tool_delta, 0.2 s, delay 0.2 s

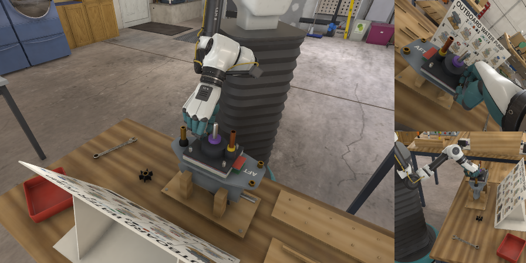R 24 369 461, 0 100 0, -48 0 -88, 1, tips 19 34 106, 19 57 108, 7 43 71, -10 40 63, -22 39 57. Base. Camera 562, 1 61 79, 100 -1 0

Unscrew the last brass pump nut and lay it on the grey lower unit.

R499498500500499576503t498500500i499502500m500500503r500500502l501500503 B500500500
